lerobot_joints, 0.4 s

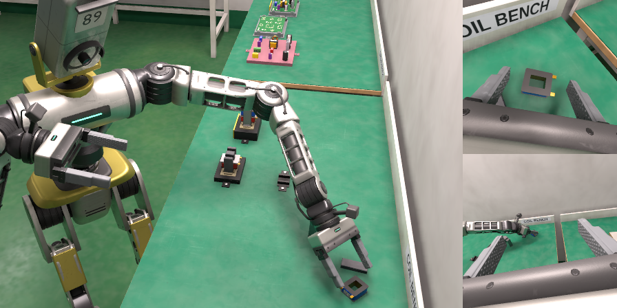R joints 57 23 -14 131 -117 83 14, 426 -54 427, 60 77 -21, 79 -61 5, 110. L joints 77 56 -100 74 -130 27 50, 643 401 54, 75 4 -66, 6 -100 0, 87. Torso joints 389. Base. Camera 1158 -281 972, -68 45 -58, 55 83 0
{"right_j1.pos": 56.9, "right_j2.pos": 23.0, "right_j3.pos": -14.2, "right_j4.pos": 130.5, "right_j5.pos": -117.1, "right_j6.pos": 83.4, "right_j7.pos": 14.2, "right_grip.pos": 100, "left_j1.pos": 76.8, "left_j2.pos": 56.2, "left_j3.pos": -99.5, "left_j4.pos": 73.9, "left_j5.pos": -130.1, "left_j6.pos": 26.8, "left_j7.pos": 50.4, "left_grip.pos": 79, "t1.pos": 388.9, "forward.pos": 0.0, "left.pos": 0.0, "turn_left.pos": 0.0}

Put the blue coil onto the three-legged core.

{"right_j1.pos": 57.0, "right_j2.pos": 23.0, "right_j3.pos": -14.2, "right_j4.pos": 130.5, "right_j5.pos": -117.1, "right_j6.pos": 83.4, "right_j7.pos": 14.2, "right_grip.pos": 100, "left_j1.pos": 76.4, "left_j2.pos": 55.7, "left_j3.pos": -99.5, "left_j4.pos": 72.9, "left_j5.pos": -129.9, "left_j6.pos": 26.2, "left_j7.pos": 50.1, "left_grip.pos": 79, "t1.pos": 388.8, "forward.pos": 0.0, "left.pos": 0.0, "turn_left.pos": 0.0}
